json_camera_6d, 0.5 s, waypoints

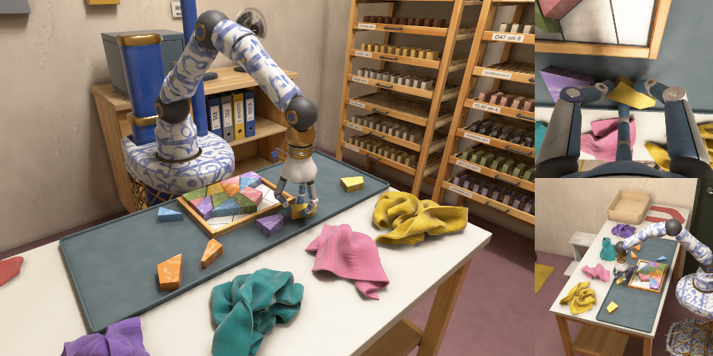R 79 75 894, 1 88 47, 98 -10 16, 33, tips 0 -24 146, 22 12 146, -21 12 146. Base. Camera 531, -1 -88 -48
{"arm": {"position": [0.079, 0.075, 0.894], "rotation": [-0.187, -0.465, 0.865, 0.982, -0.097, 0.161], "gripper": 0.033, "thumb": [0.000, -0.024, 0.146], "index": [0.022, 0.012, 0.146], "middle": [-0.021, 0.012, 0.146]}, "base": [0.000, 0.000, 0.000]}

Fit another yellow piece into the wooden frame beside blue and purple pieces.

{"arm": {"position": [0.058, 0.037, 0.871], "rotation": [0.167, -0.466, 0.869, 0.986, 0.071, -0.152], "gripper": 0.018, "thumb": [0.000, -0.018, 0.144], "index": [0.013, 0.009, 0.143], "middle": [-0.013, 0.008, 0.143]}, "base": [0.000, 0.000, 0.000]}
